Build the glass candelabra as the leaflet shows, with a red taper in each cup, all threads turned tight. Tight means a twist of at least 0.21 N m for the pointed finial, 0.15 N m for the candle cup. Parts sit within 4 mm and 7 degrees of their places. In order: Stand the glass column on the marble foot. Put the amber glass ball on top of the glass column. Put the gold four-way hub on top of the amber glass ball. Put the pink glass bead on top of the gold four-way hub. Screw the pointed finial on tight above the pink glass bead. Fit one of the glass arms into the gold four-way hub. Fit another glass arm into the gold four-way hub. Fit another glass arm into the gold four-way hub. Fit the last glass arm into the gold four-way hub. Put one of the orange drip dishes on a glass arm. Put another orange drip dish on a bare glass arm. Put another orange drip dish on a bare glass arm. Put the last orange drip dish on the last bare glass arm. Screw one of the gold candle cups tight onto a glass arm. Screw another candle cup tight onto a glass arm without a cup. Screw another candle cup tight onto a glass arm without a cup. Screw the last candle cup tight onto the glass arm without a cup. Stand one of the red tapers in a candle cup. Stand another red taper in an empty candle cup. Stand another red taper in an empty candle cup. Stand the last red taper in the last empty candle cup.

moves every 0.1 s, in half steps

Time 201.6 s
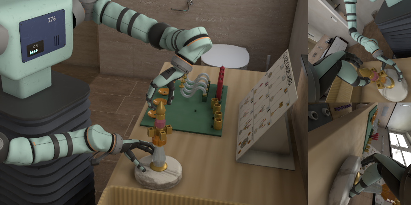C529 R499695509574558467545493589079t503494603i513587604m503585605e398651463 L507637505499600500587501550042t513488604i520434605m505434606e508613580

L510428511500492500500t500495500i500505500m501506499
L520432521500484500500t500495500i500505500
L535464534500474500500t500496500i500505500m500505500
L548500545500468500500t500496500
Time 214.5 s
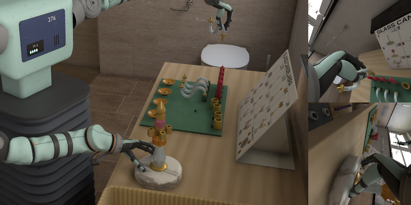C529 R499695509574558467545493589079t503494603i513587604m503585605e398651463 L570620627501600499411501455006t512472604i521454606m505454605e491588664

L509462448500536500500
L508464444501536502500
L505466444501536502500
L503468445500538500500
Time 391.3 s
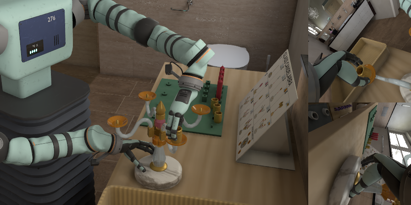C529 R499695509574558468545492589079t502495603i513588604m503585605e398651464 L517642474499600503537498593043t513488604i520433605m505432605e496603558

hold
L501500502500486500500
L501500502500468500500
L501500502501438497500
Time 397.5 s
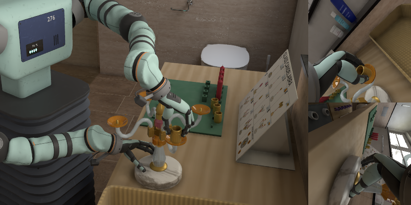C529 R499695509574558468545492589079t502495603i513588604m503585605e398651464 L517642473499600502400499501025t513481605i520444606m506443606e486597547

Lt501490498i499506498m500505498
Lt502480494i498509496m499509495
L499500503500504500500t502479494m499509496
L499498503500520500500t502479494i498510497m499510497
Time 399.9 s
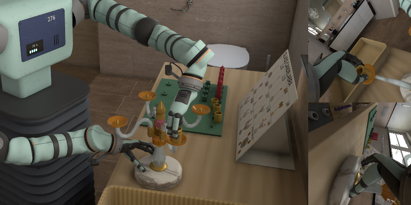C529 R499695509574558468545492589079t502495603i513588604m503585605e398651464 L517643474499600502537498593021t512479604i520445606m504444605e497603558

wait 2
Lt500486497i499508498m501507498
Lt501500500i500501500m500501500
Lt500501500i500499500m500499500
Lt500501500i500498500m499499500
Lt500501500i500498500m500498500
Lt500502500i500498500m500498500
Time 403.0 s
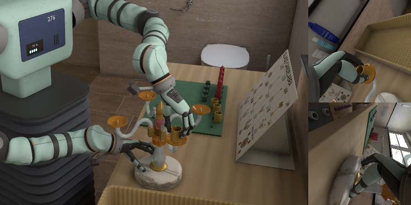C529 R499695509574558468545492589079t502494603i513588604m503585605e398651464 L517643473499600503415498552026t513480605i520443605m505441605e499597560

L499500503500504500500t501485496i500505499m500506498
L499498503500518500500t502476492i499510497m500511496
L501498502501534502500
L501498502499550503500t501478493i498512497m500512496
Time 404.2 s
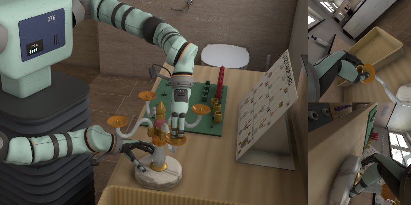C529 R499695509574558468545492589079t502494603i513588604m503585605e398651464 L517643474499600503500497600021t518477604i519443605m504444605e502605566

L500498500500532500500
L500500500500526500500t492476491
L498500501500518500500
L499498503500510500500t490476490
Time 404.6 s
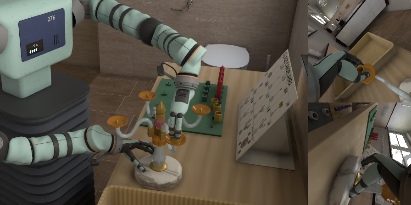C529 R499695509574558468545492589079t502494603i513588604m503585605e398651464 L517643474499600502519498598020t519477604i519443605m504444605e500605563

hold
L501500502
Lt489476490
hold
Lt488476490i499514496
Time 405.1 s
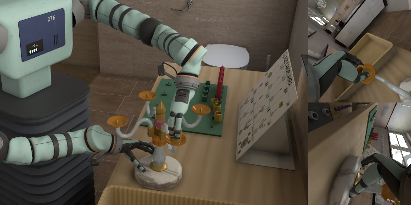C529 R499695509574558468545492589079t502494603i513588604m503585605e398651464 L517643474499600502520498598020t518476604i519443605m504444605e500605563

hold
Lt487476490i499513496m501512495
Lt494482493i499509497m501509496
Lt497494498i500503499m501503499
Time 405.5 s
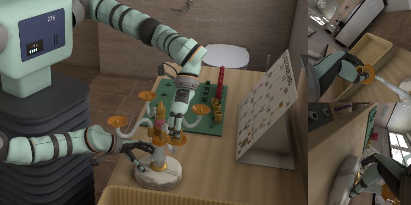C529 R499695509574558468545492589079t502494603i513588604m503585605e398651464 L517643474499600502520498598021t517477604i520445605m504443605e500605563

Lt501500500i500499500m500499500
Lt500501500i500498500
Lt499501500i499498500m500498500
Lt499502500i499497500m500498500
Lt499506500i500494500m500495500
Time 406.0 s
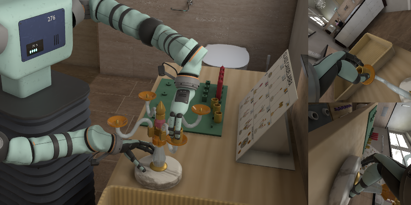C529 R499695509574558468545492589079t502494603i513588604m503585605e398651464 L517643474499600503520498598026t518480604i519442605m504441605e500605563

Lt497510500i500492500m501492500
Lt496508500m501494500
Lt496504500i500496500m501497500
hold
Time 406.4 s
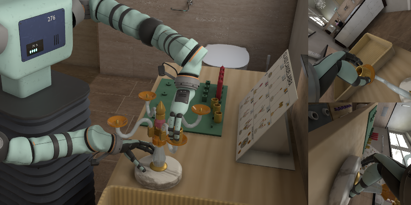C529 R499695509574558468545492589079t502494603i513588604m503585605e398651464 L517643474499600503521498598042t514488604i519434605m505434605e500605563

hold
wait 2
L503498501499486503500t500501500i500499500m501499500
L504498500500470504500
L503498501501454502500m500499500e517492520
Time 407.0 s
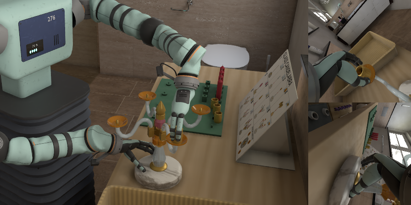C529 R499695509574558468545492589079t502494603i513588604m503585605e398651464 L517643473497600502510498600043t513489604i520433605m506433605e501605564

L501498502502442499500t500496500i500503500m500503500
L501498502502436499500t500495500i500505500m500505500
L500496500502436499500t500495500m500505500
L500496500502446499500t500496500i500504500m500505500
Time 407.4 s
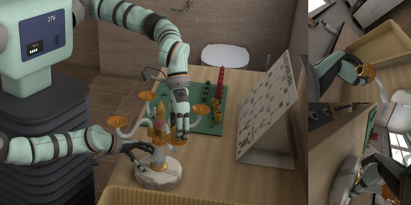C529 R499695509574558468545492589079t502494603i513588604m503585605e398651464 L517643473497600502464497593035t513485604i520437605m506437605e504601567

L500498500502460499500t500496500i500504500m500505500
L500498500500480500500t500496500i500504500m500505500
Lt500496500i500504500m500505500
Lt499496500i500504500m500505500
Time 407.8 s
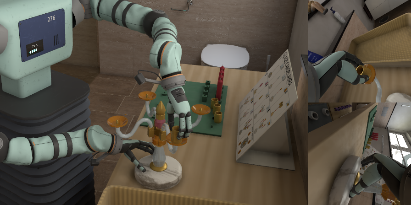C529 R499695509574558468545492589079t502494603i513588604m503585605e398651464 L517643473496600502448496585026t513481605i520442605m506442606e503600567

Lt499501500i500504500m500500499
Lt500496499i500501500m500503499
L499498503500504500500t501485496i500505498m499508497
L499498503500512500500t502476493i499510497m499512496
L501498502500522500500t501481495i499508498m500510497
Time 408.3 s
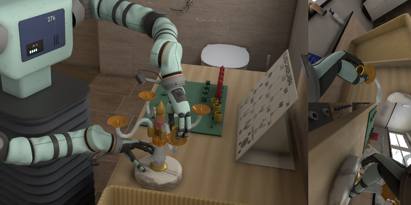C529 R499695509574558468545492589079t502494603i513588604m503585605e398651464 L517643473497600502451496587023t513479604i520444605m505443605e504600567

L501498502498534501500i499508498m500510496
L501498502498542501500
L501498502498542501500t499481494i499509497m500510496
L498498501499538503500t497480493i498510497m500510496
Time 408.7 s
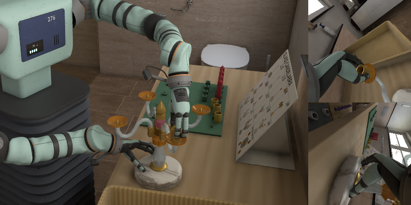C529 R499695509574558468545492589079t502494603i513588604m503585605e398651464 L517643474497600502478497597022t517478604i520443605m505445605e504603568

L498498501499534503500t496477492i498511497m500511496
L501500502498528501500t495475490i498513496m500512495
L501500502498522501500t494475491
L499500503500516500500t493476491
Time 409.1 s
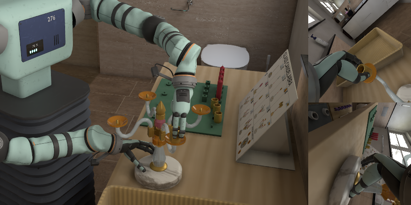C529 R499695509574558468545492589079t502494603i513588604m503585605e398651464 L517642473496600502499498600021t520478604i519443605m504446605e502604566

L498500501500510500500t491476491m501511496
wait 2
Lt489475491m500510496
L499500503
hold
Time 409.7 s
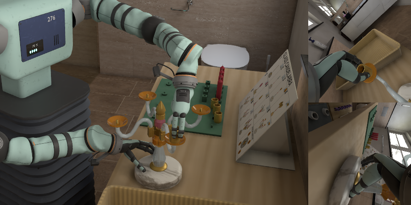C529 R499695509574558468545492589079t502494603i513588604m503585605e398651464 L517642473497600502502498600021t519478604i519443605m504446605e502604566

Lt489475490i499514496
hold
Lt495481494i499510497m501508497
Lt497494498i500504499m500503499
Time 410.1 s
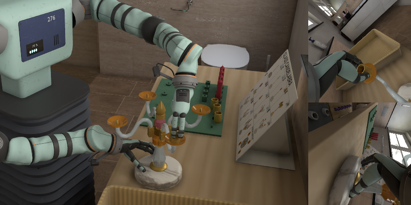C529 R499695509574558468545492589079t502494603i513588604m503585605e398651464 L517642473497600502502498600021t519478604i520442605m504446605e502604566

Lt500501500i500499500m500499500
Lt500501500i500499500
Lt499502500i499498500m500498500
Lt499502500i499498500m500497500
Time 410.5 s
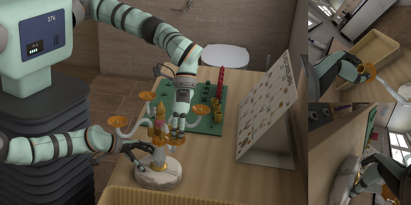C529 R499695509574558468545492589079t502494603i513588604m503585605e398651464 L517643474496600502503498600026t519480604i519440605m504444605e502604566

Lt498506500i500495500m500492500
Lt496508500i500492500m501488500
Lt495506500i501494500m501492500
Li501498500
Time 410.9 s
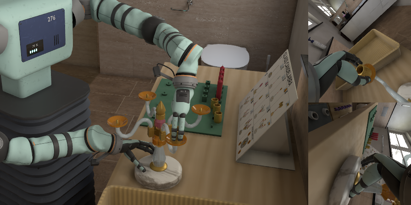C529 R499695509574558468545492589079t502494603i513588604m503585605e398651464 L517643474496600502503498600042t515487604i520433605m505433605e502604566

Lt497501500
Li500501500
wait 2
L501484502
L501466502
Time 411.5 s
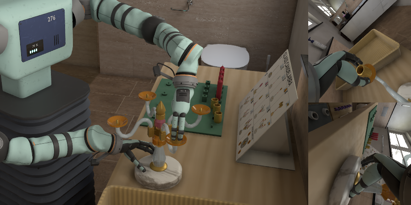C529 R499695509574558468545492589079t502494603i513588604m503585605e398651464 L517642474496600502503498600042t513488604i520434605m505433605e502604566

L504452507500496500500
L508446520500492500500t500501500i500499500m501499500
L522460552500482500500
L534480579500472500500
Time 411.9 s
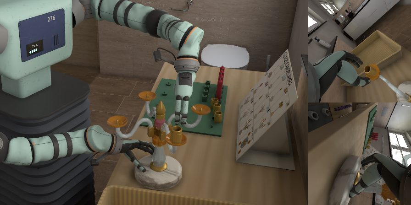C529 R499695509574558468545492589079t502495603i513588604m503585605e398651464 L520632479497600502496498600043t513488604i520433605m506433605e507599572

L541490594500468500500e542490595
L543490597500466500500
L541492598501464502500
L541494598503464501500
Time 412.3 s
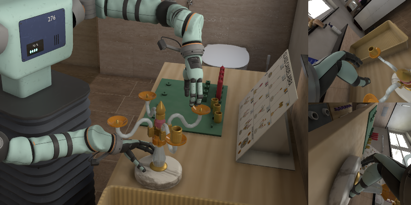C529 R499695509574558468545492589080t502494603i513588604m503585605e398651464 L529630499497600500470499595044t513489604i520433605m506432605e514597594

L543498597502464499500
L543500597500464500500
L541504598501466502500
L540506596503466501500
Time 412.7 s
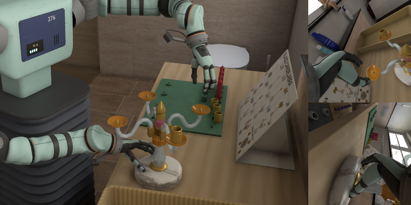C529 R499695509574558468545492589080t502494603i513588604m503585605e398651464 L538630521497600499446499584044t513489604i520433605m506432605e516595613

L542508595502464499500
L542514595502464499500
L540522592502466499500
L539530590502468499500
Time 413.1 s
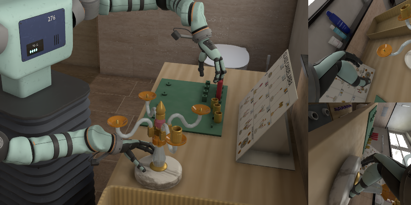C529 R499695509574558468545492589080t502494603i513588604m503585605e398651464 L547634542499600499425500567044t513489604i520433605m506432605e513593630

L537540586502468499500
L535548581502468499500
L533556578502470499500
L532562576502472499500
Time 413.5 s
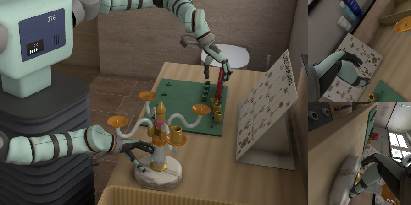C529 R499695509574558468545492589080t502494603i513588604m503585605e398651464 L555644560499600499412500547044t513489604i520433605m506432605e508594641

L530564572502474499500
L530564572502474499500
L529566570502474499500
L527568567502474499500
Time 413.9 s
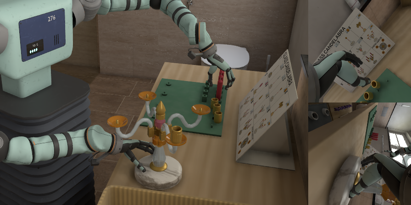C529 R499695509574558468545492589080t502494603i513588604m503585605e398651464 L562659577499600500404500528044t513489604i520433605m506432605e505598647

L522574552500480500500
L515578533500488500500
L506572515502494499500
L500562504
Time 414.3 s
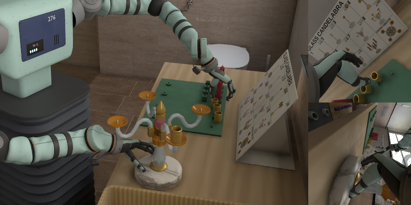C529 R499695509574558468545492589080t502494603i513588604m503585605e398651464 L566676585499600500402499518044t513489604i520433605m506432605e504606647

L497544499e502522490
L497528499e503512492
L499512498
L499502498
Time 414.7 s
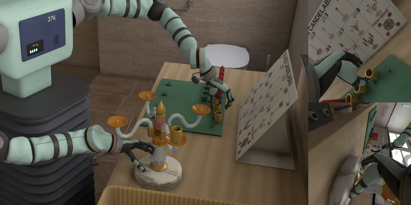C529 R499695509574558468545492589080t502494603i513588604m503585605e398651464 L566684585499600500402499518044t513489604i520433605m506432605e504609645

hold
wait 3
L500496496
hold
hold
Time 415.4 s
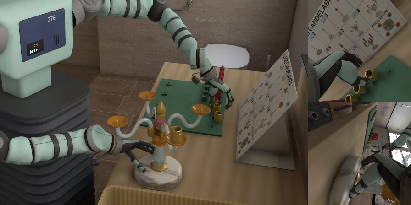C529 R499695509574558468545492589080t502494603i513588604m503585605e398651464 L566684585500600500402500518044t513489604i520433605m506432605e505609645

hold
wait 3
L499510498499500498500
L499524498
L497534499
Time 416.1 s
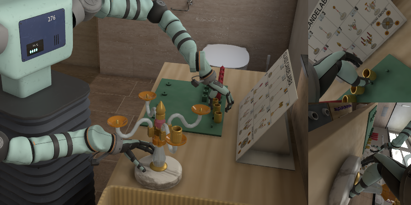C529 R499695509574558468545492589080t502494603i513588604m503585605e398651464 L566687584500600500402500518044t513489604i520433605m506432605e504611644

L497538499
L498532496
L500522500
L500512500
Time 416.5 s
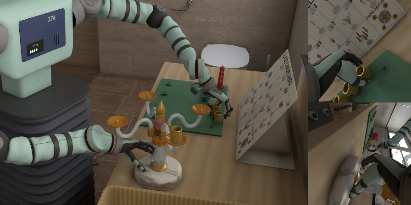C529 R499695509574558468545492589080t502494603i513588604m503585605e398651464 L566694584500600500402500518044t513489604i520433605m506432605e504616643

hold
hold
Lt500497500i500503500m500503500
Lt500495500i500505500m500505500
Lt500495500i500505500
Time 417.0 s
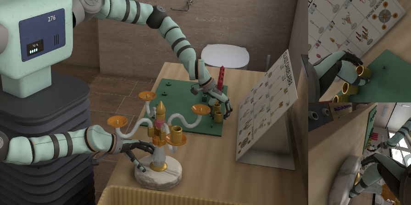C529 R499695509574558468545492589080t502494603i513588604m503585605e398651464 L566694584500600500402500518037t513486604i520436605m506436605e504616642

Lt500495500i500505500m500505500
Lt500496500i500505500m500505500
Lt500496500i500505500m500505500
Lt500496500i500505500m500505500
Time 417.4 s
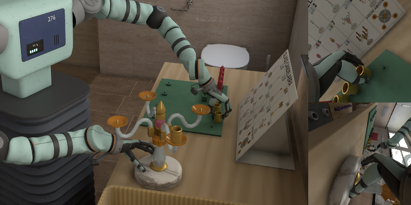C529 R499695509574558468545492589080t502494603i513588604m503585605e398651464 L566694584500600500402500518027t513482604i520442605m506442605e504616642

Lt500496500i500505500m500505500
Lt500501500i500505500m499500500
Lt500496499i500502499m499502499
Lt500488497i499504498m500505498
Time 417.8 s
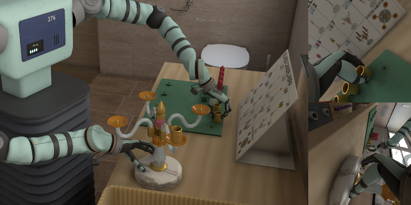C529 R499695509574558468545492589080t502494603i513588604m503585605e398651464 L566694584500600500402500518025t513481605i520445605m505443605e504616642

Lt501481495i499506498m500508497
Lt501486497i499505499m500506498
Li499506499m500507498
Lt501487497i499507498
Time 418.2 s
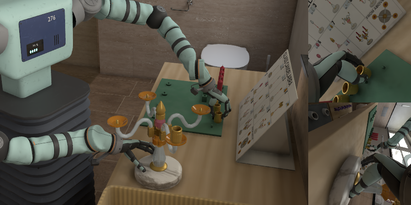C529 R499695509574558468545492589080t502494603i513588604m503585605e398651464 L566694584500600500402500518023t513479604i520444605m506443605e504616642

hold
Lt501486496
L497496499t502485496m499508497
L497490499i499507498
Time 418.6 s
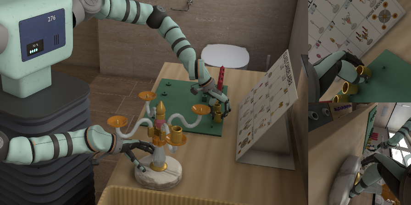C529 R499695509574558468545492589080t502494603i513588604m503585605e398651464 L566694584500600500402500518023t513479604i520445605m505443605e504616642

L499484498
L500480500t501484496
L500478500
L499466498t501483495i499508498
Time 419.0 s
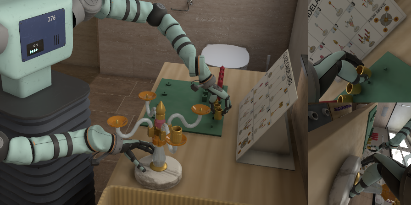C529 R499695509574558468545492589080t502494603i513588604m503585605e398651464 L566690584500600500402500518022t513479604i520445605m505444605e504614643

L498452496500498500500
L495436491m500509497
L492422480500496500500t501482495
L484418459501492502500
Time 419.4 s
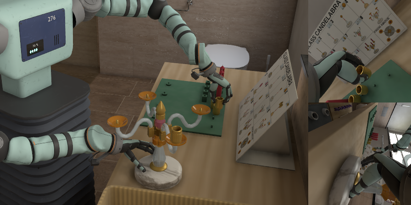C529 R499695509574558468545492589080t502494603i513588604m503585605e398651464 L565675581501600500401501515022t513479604i520445605m505443605e505608646

L476418440501488502500e519470475
L472420429499486503500
L471424425499486503500
L470428419501484502500
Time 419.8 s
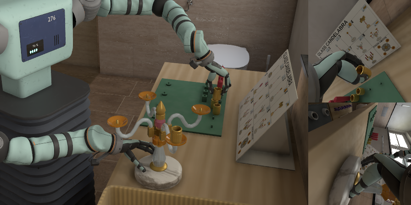C529 R499695509574558468545492589080t502494603i513588604m503585605e398651464 L559659566499600499400499504022t513479604i520445605m505443605e509602639

L467436414501482502500
L464450408500482500500
L462460405500482500500
L462460405501482502500
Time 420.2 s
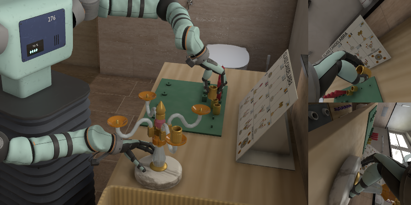C529 R499695509574558468545492589080t502494603i513588604m503585605e398651464 L551648546499600499400499490022t513479604i520445605m505443605e514601621

L463458406501480502500
L464452408500480500500
L466446412500482500500
L467442418498484501500
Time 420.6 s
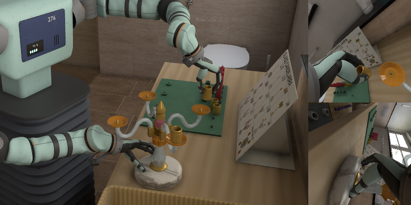C529 R499695509574558468545492589080t502494603i513588604m503585605e398651464 L543638526498600499403498476022t513479604i520445605m505443605e515596598

L469444426498486501500
L476464440500490500500
L483486457499492498500
L492508480
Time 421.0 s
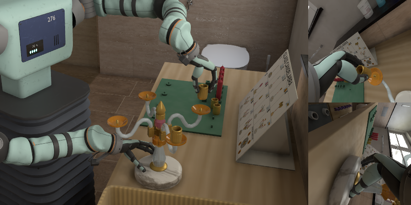C529 R499695509574558468545492589079t502494603i513588604m503585605e398651464 L538632514499600498405498468022t513479604i520445605m505443605e512589583

L497520495
L500514500498500501500
L501504502
hold
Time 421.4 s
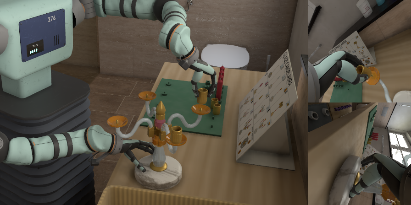C529 R499695509574558468545492589079t502494603i513588604m503585605e398651464 L538635514499600498405498468022t513479604i520445605m505443605e512591582

hold
hold
hold
hold
L499498503
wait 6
L500500500
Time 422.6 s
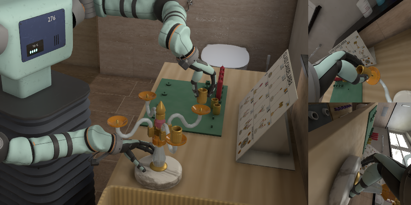C529 R499695509574558468545492589079t502494603i513588604m503585605e398651464 L538635514499600498405498468022t513479604i520445605m505443605e512591583

L500504500503500501500
L500506500
L500506500
L501506502
